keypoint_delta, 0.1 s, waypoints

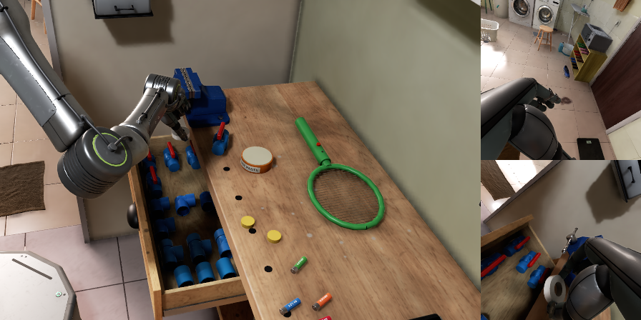R -114 835 1169, 40 90 16, -39 1 92, 27, tips 17 26 148, 18 87 149, 7 54 75, -12 51 67, -26 50 60. L -765 753 1754, 74 65 19, 41 -22 -88, 114, tips 18 13 147, 25 -124 148, 5 -124 149, -15 -125 145, -33 -123 122. Camera 1058, 4 62 78, 100 -7 0

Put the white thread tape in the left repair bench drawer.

R493553507493502512506501485t501513498i501488498m500499501r500500500l501499501 L500500500500499499500499500
